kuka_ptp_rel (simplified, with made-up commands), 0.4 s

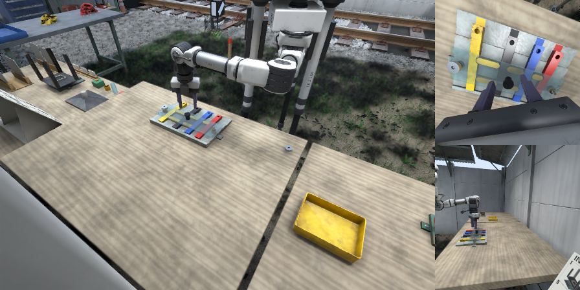R joints 12 100 87 106 80 91 60, 441 -443 95, 0 -1 -100, -3 100 -1, 53. Torso joints 625. Base. Camera 1218 -251 615, -72 -6 -70, -8 100 0

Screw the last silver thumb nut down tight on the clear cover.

PTP_REL {A1 -16.38, A2 1.10, A3 -1.47, A4 12.90, A5 -1.41, A6 -1.26, A7 -24.23}
SET_torso({t1 0.8})
